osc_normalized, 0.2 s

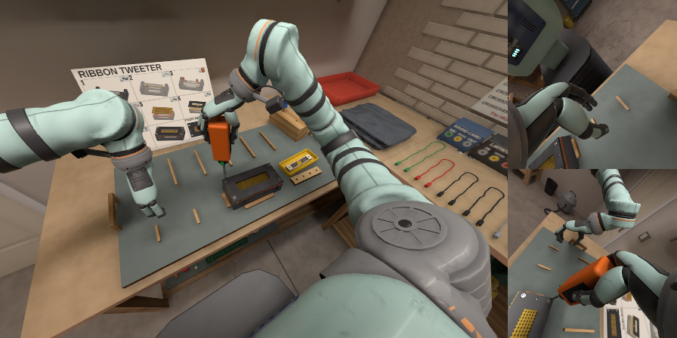R 432 -151 249, 1 2 -100, 42 91 2, 35, tips 20 13 105, 18 61 105, 2 60 105. L 414 35 138, 24 0 -97, 97 0 24, 37, tips 13 -15 104, 18 -64 105, 3 -65 106. Base. Camera 137 -46 514, 52 -37 -77, -51 -86 7

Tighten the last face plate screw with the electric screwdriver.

[0.028, -0.127, 0.047, -0.002, -0.006, -0.096, 0.50, -0.023, -0.001, 0.003, 0.000, 0.000, 0.000, 0.000, 0.000, 0.000, -0.005, 0.006, 0.002, 0.000, 0.000, 0.000, 0.08, 0.000, 0.000, 0.000, 0.000, 0.000, 0.000, 0.000, 0.000, 0.000, 0.000, 0.000, 0.000]
